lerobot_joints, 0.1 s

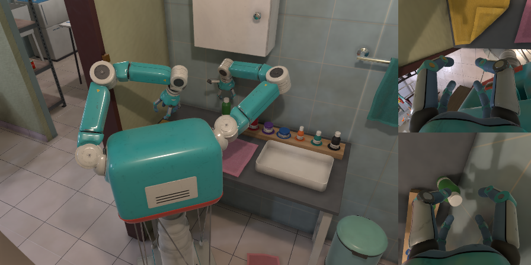R joints 127 93 -116 112 90 -69 105, 495 -430 177, 41 -16 -90, 38 -87 32, 67, tips 0 -40 123, 41 0 123, 0 40 123, -41 0 123. L joints 144 16 -75 92 -59 103 11, 269 -56 275, 34 30 -89, 1 -95 -31, 56, tips 0 34 123, 35 0 123, 0 -35 123, -35 0 123. Torso joints 323. Base. Camera -925 95 1020, 78 -20 -59, -27 -96 -3
{"right_j1.pos": 126.7, "right_j2.pos": 93.1, "right_j3.pos": -115.6, "right_j4.pos": 112.1, "right_j5.pos": 89.8, "right_j6.pos": -68.7, "right_j7.pos": 104.8, "right_grip.pos": 53, "right_thumb_x.pos": 0.0, "right_thumb_y.pos": -40.0, "right_thumb_z.pos": 123.3, "right_index_x.pos": 40.7, "right_index_y.pos": 0.0, "right_index_z.pos": 122.7, "right_middle_x.pos": 0.0, "right_middle_y.pos": 40.0, "right_middle_z.pos": 123.3, "right_ring_x.pos": -40.5, "right_ring_y.pos": 0.0, "right_ring_z.pos": 122.8, "left_j1.pos": 144.0, "left_j2.pos": 16.2, "left_j3.pos": -75.3, "left_j4.pos": 92.0, "left_j5.pos": -59.2, "left_j6.pos": 102.8, "left_j7.pos": 11.3, "left_grip.pos": 44, "left_thumb_x.pos": 0.0, "left_thumb_y.pos": 34.4, "left_thumb_z.pos": 122.9, "left_index_x.pos": 34.5, "left_index_y.pos": 0.0, "left_index_z.pos": 123.3, "left_middle_x.pos": 0.0, "left_middle_y.pos": -34.5, "left_middle_z.pos": 123.3, "left_ring_x.pos": -34.5, "left_ring_y.pos": 0.0, "left_ring_z.pos": 123.3, "t1.pos": 323.0, "forward.pos": 0.0, "left.pos": 0.0, "turn_left.pos": 0.0}

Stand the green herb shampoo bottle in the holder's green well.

{"right_j1.pos": 126.6, "right_j2.pos": 93.4, "right_j3.pos": -115.6, "right_j4.pos": 112.5, "right_j5.pos": 89.4, "right_j6.pos": -68.4, "right_j7.pos": 105.0, "right_grip.pos": 53, "right_thumb_x.pos": 0.0, "right_thumb_y.pos": -40.3, "right_thumb_z.pos": 123.4, "right_index_x.pos": 41.0, "right_index_y.pos": 0.0, "right_index_z.pos": 122.8, "right_middle_x.pos": 0.0, "right_middle_y.pos": 40.4, "right_middle_z.pos": 123.4, "right_ring_x.pos": -40.8, "right_ring_y.pos": 0.0, "right_ring_z.pos": 122.9, "left_j1.pos": 144.0, "left_j2.pos": 16.1, "left_j3.pos": -75.3, "left_j4.pos": 92.0, "left_j5.pos": -59.2, "left_j6.pos": 102.8, "left_j7.pos": 11.3, "left_grip.pos": 44, "left_thumb_x.pos": 0.0, "left_thumb_y.pos": 34.4, "left_thumb_z.pos": 122.9, "left_index_x.pos": 34.3, "left_index_y.pos": 0.0, "left_index_z.pos": 123.3, "left_middle_x.pos": 0.0, "left_middle_y.pos": -34.2, "left_middle_z.pos": 123.3, "left_ring_x.pos": -34.3, "left_ring_y.pos": 0.0, "left_ring_z.pos": 123.3, "t1.pos": 323.0, "forward.pos": 0.0, "left.pos": 0.0, "turn_left.pos": 0.0}
